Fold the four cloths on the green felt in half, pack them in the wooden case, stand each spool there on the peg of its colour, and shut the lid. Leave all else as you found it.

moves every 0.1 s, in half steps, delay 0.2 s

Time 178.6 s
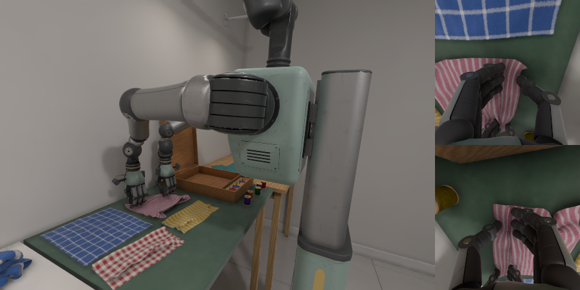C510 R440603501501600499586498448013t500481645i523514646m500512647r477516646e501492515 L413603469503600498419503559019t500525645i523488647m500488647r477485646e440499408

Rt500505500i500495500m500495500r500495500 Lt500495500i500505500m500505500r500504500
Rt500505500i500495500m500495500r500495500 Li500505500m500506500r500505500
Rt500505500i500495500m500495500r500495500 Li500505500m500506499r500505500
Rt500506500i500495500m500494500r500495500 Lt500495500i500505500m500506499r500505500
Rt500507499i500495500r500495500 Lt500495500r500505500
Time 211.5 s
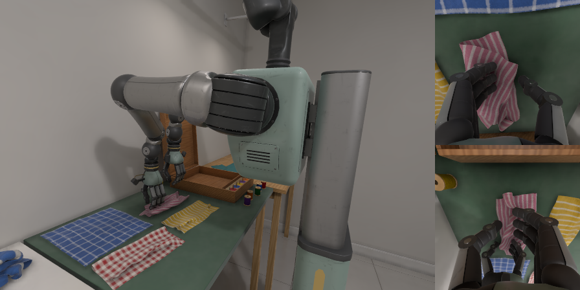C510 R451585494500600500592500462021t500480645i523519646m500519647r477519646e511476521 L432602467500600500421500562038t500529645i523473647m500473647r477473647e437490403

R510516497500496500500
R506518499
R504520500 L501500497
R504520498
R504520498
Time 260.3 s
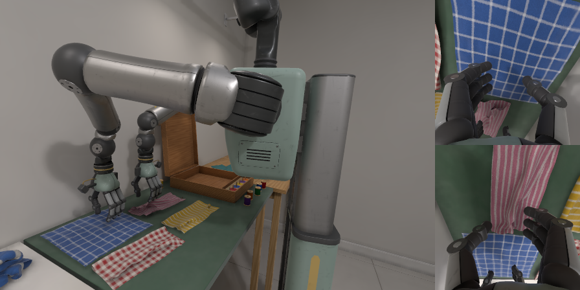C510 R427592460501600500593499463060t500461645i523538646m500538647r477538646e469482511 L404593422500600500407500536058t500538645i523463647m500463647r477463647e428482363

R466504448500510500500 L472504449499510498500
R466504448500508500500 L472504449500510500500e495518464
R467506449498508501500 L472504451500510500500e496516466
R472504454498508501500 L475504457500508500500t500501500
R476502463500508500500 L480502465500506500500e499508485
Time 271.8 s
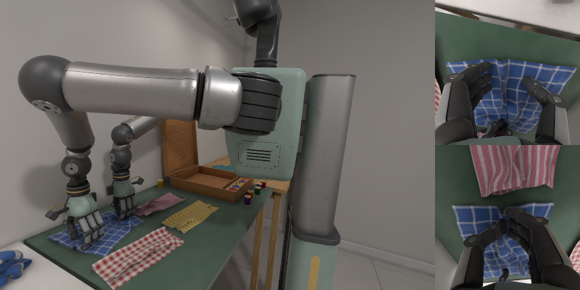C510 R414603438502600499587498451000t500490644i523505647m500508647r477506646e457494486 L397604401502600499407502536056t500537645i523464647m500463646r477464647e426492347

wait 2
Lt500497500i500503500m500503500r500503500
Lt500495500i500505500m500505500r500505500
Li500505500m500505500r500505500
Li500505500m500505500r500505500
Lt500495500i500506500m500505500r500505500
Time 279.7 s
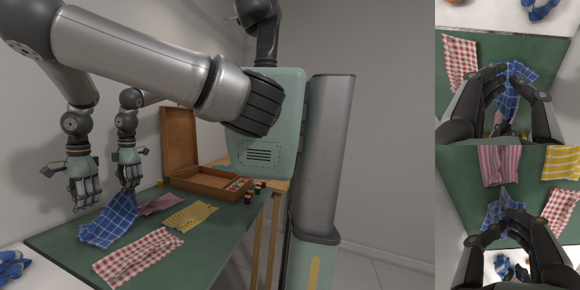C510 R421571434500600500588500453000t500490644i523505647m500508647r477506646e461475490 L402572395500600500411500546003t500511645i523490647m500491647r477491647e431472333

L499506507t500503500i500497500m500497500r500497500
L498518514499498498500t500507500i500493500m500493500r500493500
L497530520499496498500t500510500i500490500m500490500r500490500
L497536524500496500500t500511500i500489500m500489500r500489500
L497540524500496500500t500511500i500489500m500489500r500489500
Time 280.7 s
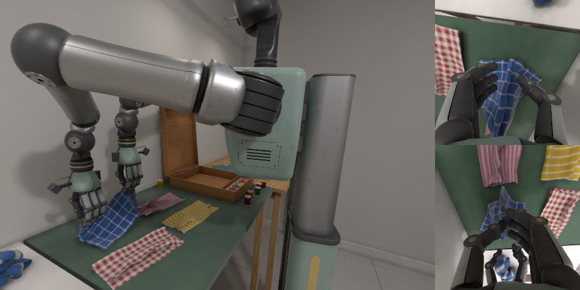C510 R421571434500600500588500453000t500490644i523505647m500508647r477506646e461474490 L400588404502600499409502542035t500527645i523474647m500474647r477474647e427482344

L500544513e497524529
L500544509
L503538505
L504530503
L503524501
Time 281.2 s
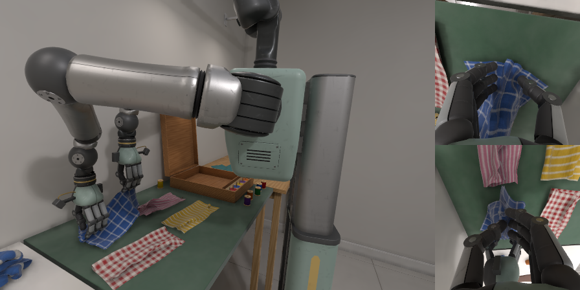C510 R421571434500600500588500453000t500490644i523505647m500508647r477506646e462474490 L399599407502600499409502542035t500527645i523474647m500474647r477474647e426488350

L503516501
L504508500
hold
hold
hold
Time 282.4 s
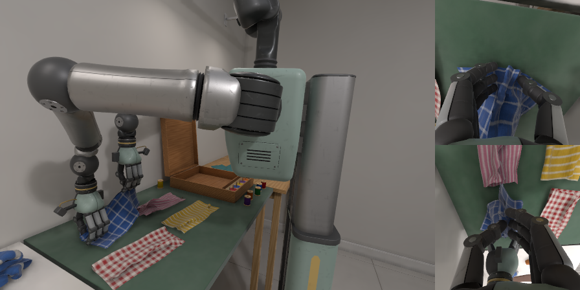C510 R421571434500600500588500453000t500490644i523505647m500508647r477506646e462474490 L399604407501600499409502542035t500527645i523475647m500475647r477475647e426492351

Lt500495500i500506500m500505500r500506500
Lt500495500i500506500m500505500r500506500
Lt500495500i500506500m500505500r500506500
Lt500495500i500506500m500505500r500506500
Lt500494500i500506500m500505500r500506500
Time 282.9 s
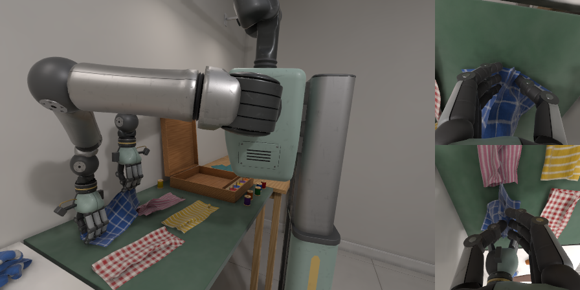C510 R421571434500600500588500453000t500490644i523505647m500508647r477506646e462474490 L399604407501600500409501542022t500522645i523483647m500482647r477484647e426492351

Lt500494500m500505500
Lt500494500m500505500
Lt500494500m500503500
Lt500495498i500503499m500502499r500504499
L504502498t500484493i500510496m500508497r500510496
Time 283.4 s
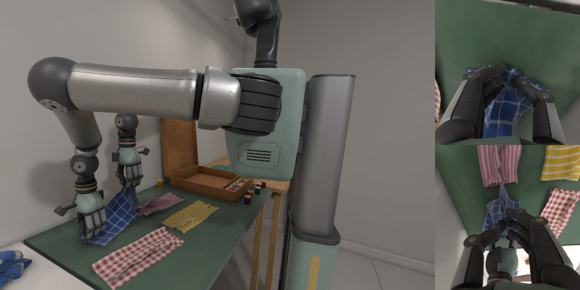C510 R421571434500600500588500453000t500490644i523505647m500508647r477506646e462474490 L399604407501600500409501542009t500516645i523490647m500489647r477491647e426492351

Lt500479489i500513495m500512495r500513495
Lt500486493i500508497m500508497r500508497
Lt500491496i500502500m500507498r500503499
Lt500494498i500498502m500505499r500500501
Lt500497499i500497502m500504499r500499501
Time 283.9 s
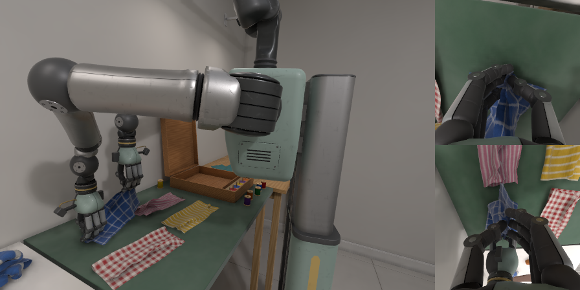C510 R421571434500600500588500453000t500490645i523505647m500508647r477506646e462474490 L399604407502600499409502542000t500509643i523501643m500491646r477499644e426492351

Lt500498500i500497502r500499501
Lt500499500i500497501m500503499
Lt500500501m500503500r500499501
hold
Lt500501500i500499501m500502500r500499501
hold
Lm500502499
hold
hold
Lt500496499m500507495
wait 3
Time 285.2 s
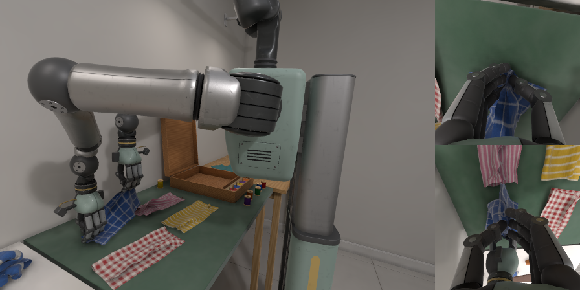C510 R421571434500600500588500453000t500490645i523505647m500508647r477506646e462474490 L399604407502600499409502542000t500510644i523495646m500492646r477497646e426492351

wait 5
Rt500504499m500494496
hold
Rm500493496
Rm500493496
hold
hold
Rm500492496
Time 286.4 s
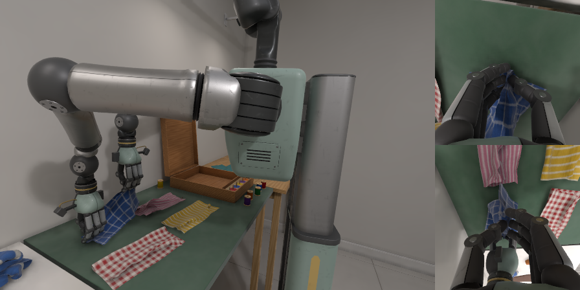C510 R421571434500600500588500453000t500491644i523505647m500508646r477506646e462474490 L399604407502600499409502542000t500510644i523495646m500492645r477497646e426492351

hold
hold
L502490495
L500480491
L499470485501502502500
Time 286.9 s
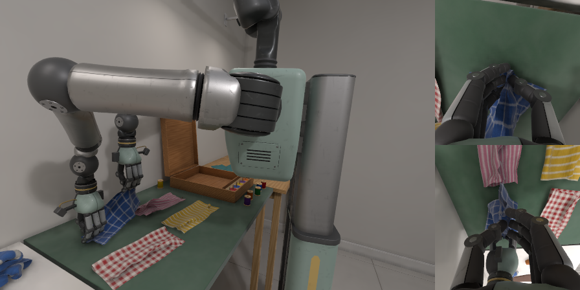C510 R421571434500600500588500453000t500491645i523505647m500508646r477506646e462474490 L399604407502600499409502542000t500510644i523495646m500492645r477497646e426492351

L499462480
L498458479501502502500
L499460480
L499462480498502501500
R503498501 L502460481
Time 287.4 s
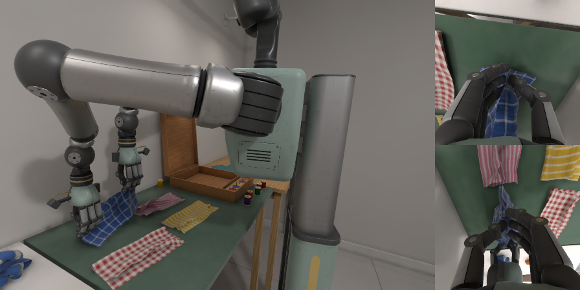C510 R421571434500600500588500453000t500491645i523505647m500508646r477506646e462474490 L398595402501600500410501543000t500510644i523495646m500492645r477497646e427486345

L502460481500502500500
L502458481
R504496498 L504458482500502500500
L507458487
L507460487500502500500
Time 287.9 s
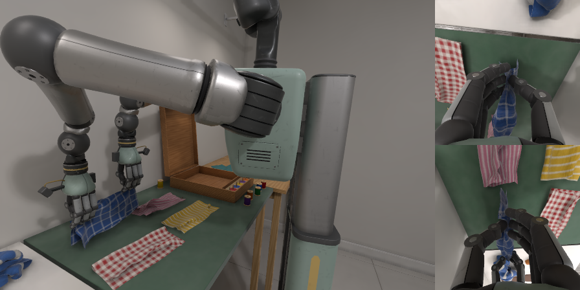C510 R421571434500600500588500453000t500491645i523505647m500508646r477506646e462474490 L398584397500600500411500545000t500510644i523495646m500492645r477497646e428480338

R504498503 L507458487
R504496503 L508462489e508474489
R503496501 L510468493
L507476496
L505484497
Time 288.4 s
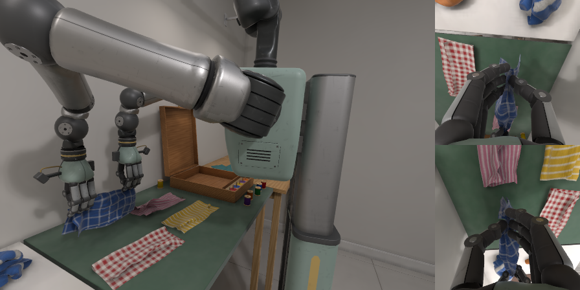C510 R422570434500600500588500453000t500491645i523505647m500508646r477506646e462473490 L400574393500600500411500546000t500510644i523495646m500492645r477497646e431473333

R503498501 L504490498
hold
hold
hold
hold
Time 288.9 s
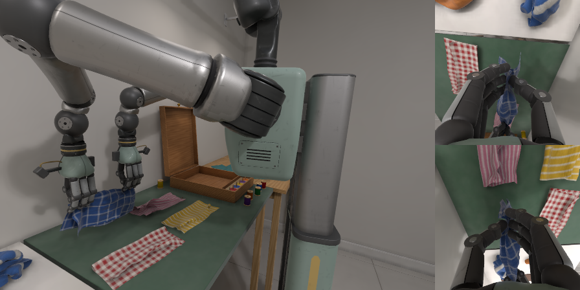C510 R422570433500600500588500453000t500491645i523505647m500508646r477506646e462473490 L401571393500600500411500546000t500510644i523495646m500492645r477497646e432471332

hold
R492498506 L491498509
R480498513 L479500516
R470500520 L468502521
R464502526 L463504524
R460502527 L462506526
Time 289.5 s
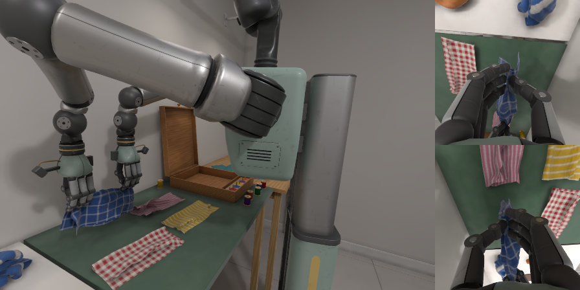C510 R419570435500600500588500453000t500491645i523505647m500508646r477506646e462473490 L398571394501600500411500546000t500510644i523495646m500492645r477497646e431471334

R463502524501500502500 L464508526
R466500522 L465510523
R466502522 L466512522
R465510523 L465518523
R465518523 L465524523
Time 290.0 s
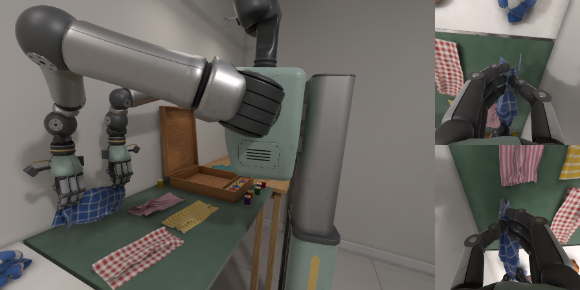C510 R407571442500600500588500453000t500491645i523505647m500508646r477506646e460475487 L386574401501600500411501546000t500510644i523495646m500492645r477497646e428475348

R472524519 L473532516
R483528511 L485532510
R508528498 L508528498
R528524485 L528524485
R540522477 L540522477501500502500
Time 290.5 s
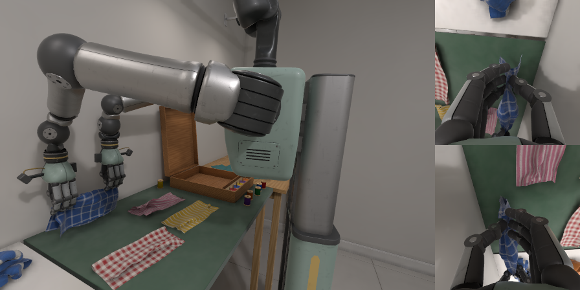C510 R400577446501600500588499453000t500491645i523505647m500508646r477506646e459479485 L378581406501600500411501546000t500510644i523495646m500492645r477497646e427481356

R543522475 L542520476
R544520477 L538518478
R543518478 L537516481
R541518479e499506503 L536516482e502500478
R541518479 L536514482e502500481
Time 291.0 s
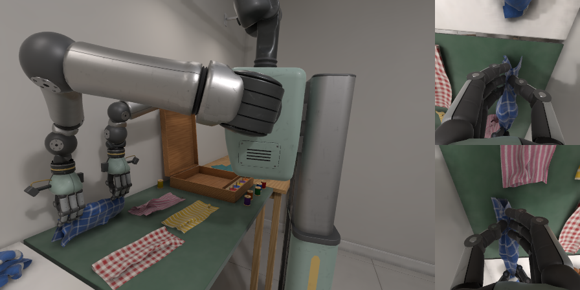C510 R409583440500600500588500453000t500491645i523505647m500508646r477506646e459482488 L387587401500600500411500546000t500510644i523495646m500492645r477497646e427483346

R541520479 L537516481
R539522480 L536518482
R537526481 L537522481
R536528482 L536522482
R536530482 L534522483
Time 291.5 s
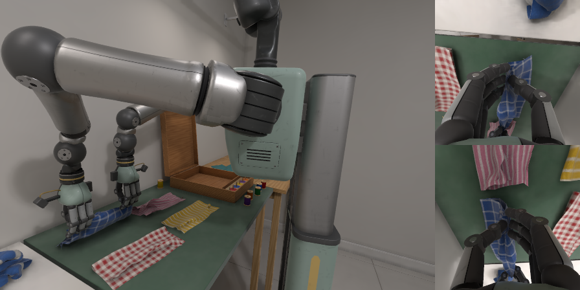C510 R420589435500600500588500453000t500491645i523505647m500508646r477506646e459485489 L397593395500600500411500546000t500510644i523495646m500492645r477497646e428484338

R532530483 L532522483
R528530485 L528522485
R521524489 L521518489
R519518493 L518514491
R513512495 L512510494
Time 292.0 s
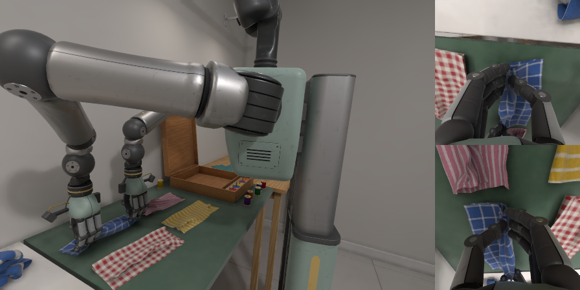C510 R428598430500600501588500453000t500491645i523505647m500508646r477506646e458491487 L405599391500600500411500546000t500510644i523495646m500492645r477497646e428487333

R506506499498500501500 L508504498
hold
hold
R503498501m500493496
R503496501 L501496502
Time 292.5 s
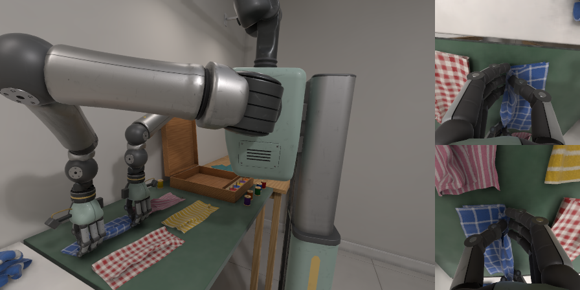C510 R430601429500600500588500453000t500490645i523505647m500508646r477506646e458493487 L408602389500600500411500546000t500510644i523495646m500492645r477497646e428488331

R497484504 L496486505
R492468506 L490472507
R488452511 L488458511
R486440512 L488446511
R488436511500498500500e506456503 L492440511
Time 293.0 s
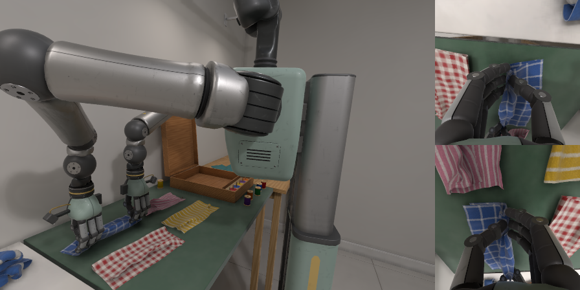C510 R429596429500600500588500453000t500490645i523505647m500508645r477506646e458491488 L406598390500600500411500546000t500510644i523495646m500492645r477497646e428487332

R489432513500496500500 L499436507498496501500
R494428514500494500500 L505432506500494500500e508458503
R497426515500492500500 L507426510500494500500e509458500
R500430518500492500500 L509430513500494500500e508466503
R499434521500492500500 L510436515500492500500
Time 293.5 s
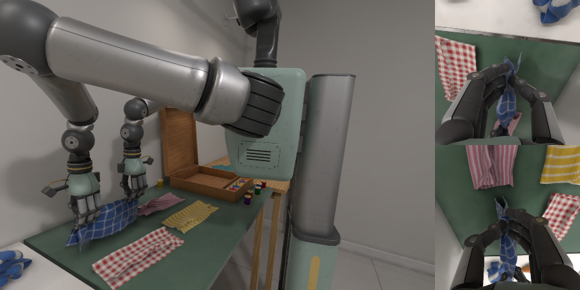C510 R425578433499600500590500457000t500490645i523505647m500508645r477506646e461479491 L404581392500600500410500543000t500510644i523495646m500492645r477497646e430477331

R499448523502492499500 L511448517500490500500
R499460525502490499500e515464508 L513460520497488499500
R500468531500486500500e522456511 L517466525497486499500
R502472539500482500500e523464518 L523472531500484500500
R506474546500482500500 L529474539500482500500e500484527
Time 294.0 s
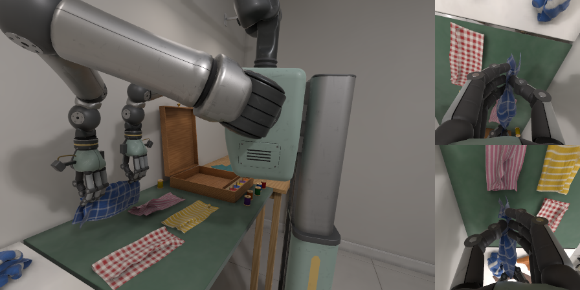C510 R425564439500600500594500465000t500490645i523505647m500508645r477506646e465468495 L407567397500600500406500535000t500510644i523495646m500492645r477497646e432469332

R508478550500482500500 L532476544500482500500e504470538
R507480557500482500500 L536480551500482500500e502476544
R510482562500482500500 L539482554500482500500e499490546
R512484566500482500500 L544484558500482500500e498496548
R512486571500482500500 L547486564500482500500
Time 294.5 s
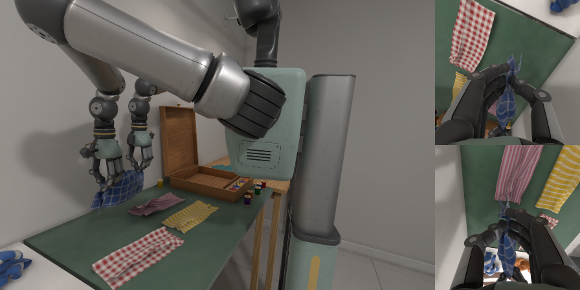C510 R426557453500600500598500482000t500490645i523505647m500508645r477506646e472461504 L415560409500600500402500518000t500510644i523495646m500492645r477497646e433464341

R512490566500484500500 L545492560500484500500e502494555
R512494557502488499500 L537494550500488500500e509482552
R509496543502490499500 L529496539502490499500e510484542
R508498528500492500500 L522498525502492499500e503500528
R505498513 L513498511e501502515
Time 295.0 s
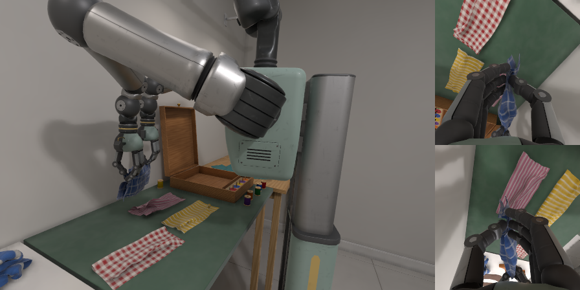C510 R428555470500600500600500496000t500490645i523505647m500508645r477506646e482458515 L426558425500600500400500504000t500510644i523495646m500492645r477497646e434461355

Le499502507
hold
hold
hold
hold
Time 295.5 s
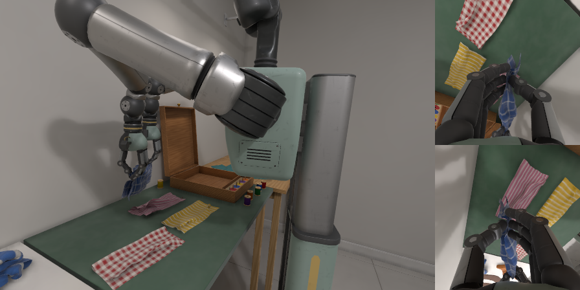C510 R429555473500600500600500499000t500490645i523505647m500508645r477506646e484458518 L428558428500600500400500501000t500510644i523495646m500492645r477497646e434460358

R501498497
L501498497
R503498496
R503498496
L503498496
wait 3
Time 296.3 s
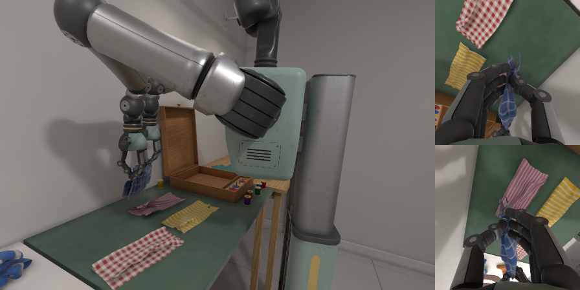C510 R429555473500600500600500499000t500490645i523505647m500508645r477506646e484458517 L428558427500600500400500501000t500510644i523495646m500492645r477497646e434460358

B499494493
B498483480
B496471465
B494459451
B493451441
B492444433
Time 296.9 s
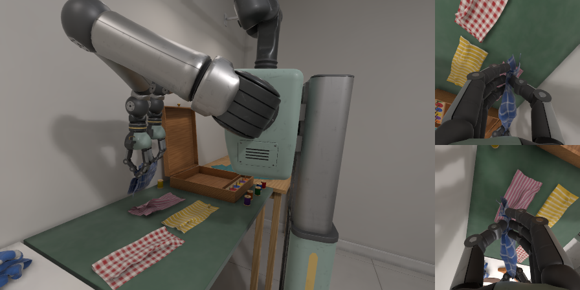C510 R435555484500600501600500493000t500490645i523505647m500508645r477506646e493458527 L431558439501600501400501507000t500510644i523495646m500492645r477497646e434460370

B491443430
B491443431
B491446434
B492452441
B494461452
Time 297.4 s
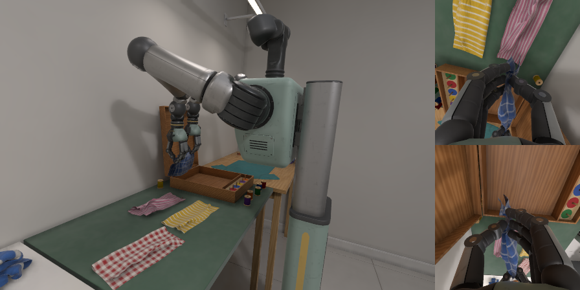C510 R473555538500600499595500469000t500490645i523505647m500508645r477506646e539458563 L458558495500600500405500532000t500510644i523495646m500492645r477497646e443460426

B496472465
B498483479
hold
hold
hold
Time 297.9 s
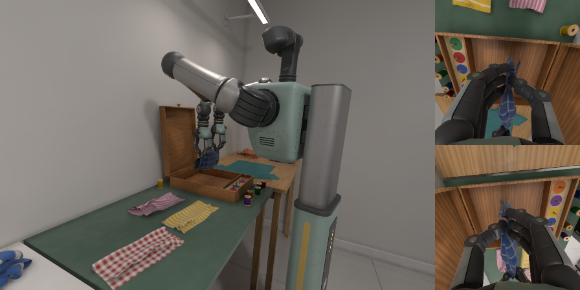C510 R505555565499600499588500453000t500490645i523505647m500508645r477506646e573458579 L483558525500600500412500547000t500510644i523495646m500492645r477497646e456460459

hold
hold
hold
hold
hold
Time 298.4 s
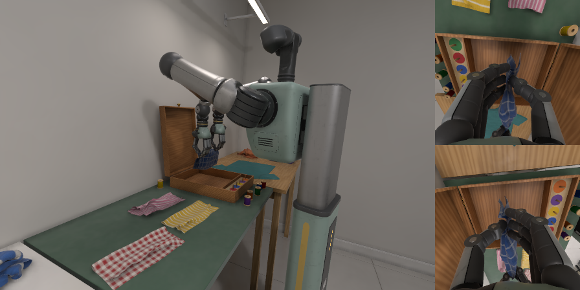C510 R504555565500600500588500453000t500490645i523505647m500508645r477506646e573458579 L482558525500600500412500547000t500510644i523495646m500492645r477497646e456460460

hold
hold
hold
R490500503 L490500503
R478502509501500502500 L478504509501500502500
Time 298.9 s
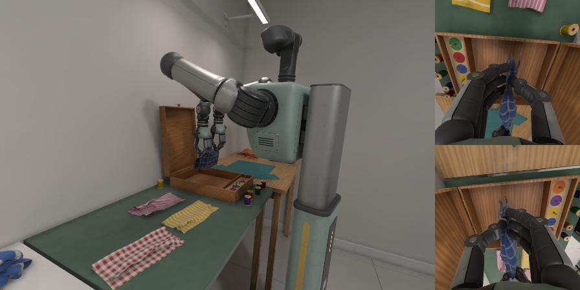C510 R504555565500600500589500453000t500490645i523505647m500508645r477506646e573458579 L482558524500600500412500547000t500510644i523495646m500492645r477497646e456460460

R464508514502500504500 L464508514502500504500
R457512518504500503500 L456512516502500504500
R457514518504500503500 L456516516502500504500
R459516517505500504500 L461520516505500504500
R464520517503500505500 L464520517505498504500
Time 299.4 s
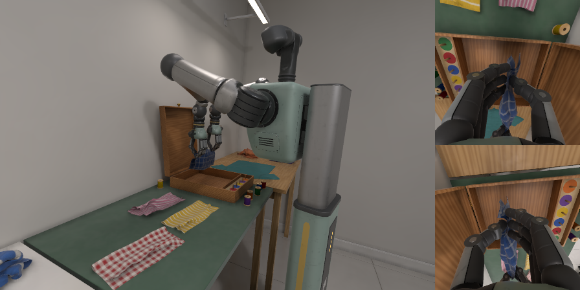C510 R496557568498600501588502453000t500490645i523505647m500508645r477506646e567460578 L475560528498600501412498547000t500510644i523495646m500492645r477497646e456461460

R466522517503500505500 L465522516502498504500
R467526519 L466528517502500504500
R466530517503500505500 L467534519503500505500
R470536516503500505500 L470540516503500505500
R477536512505500504500 L477542512503500505500
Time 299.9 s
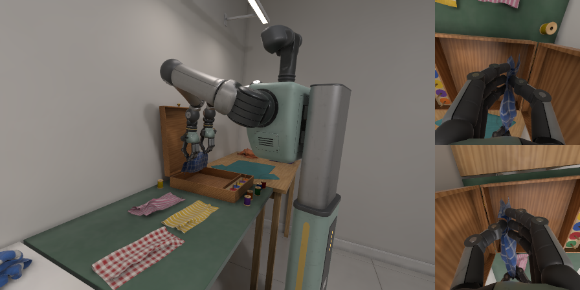C510 R486563573495600503588506454000t500490645i523505647m500508645r477506646e559465576 L464566533495600503411494546000t500510644i523495646m500492645r477497646e455466463

R488538506 L488542506
R499538498 L502540499e499526512
R515538490500500500500 L515538490502500499500e499518507
R527540484499500498500 L527538484501500497500e499520507
R535536480498500496500e504514507 L532534479498500496500e497522504
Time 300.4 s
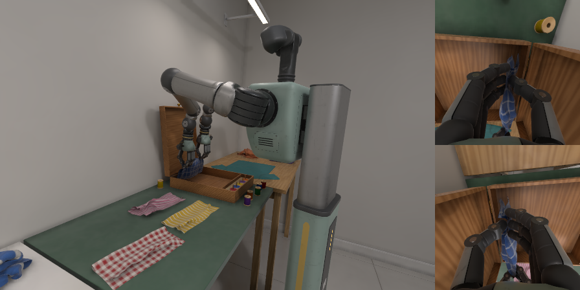C510 R480574576492600505588509454000t500490645i523505647m500508645r477506646e555472576 L459578536492600504412491546000t500510644i523495646m500492645r477497646e455473467

R536532479495500496500 L532530479498500496500e496526505
R535528480 L533526481497500495500e498520505
R536530479498500496500 L535526480497500495500e498522505
R535530477497500495500 L536526479497500495500e497522504
R534530478497500495500 L534524478497500495500
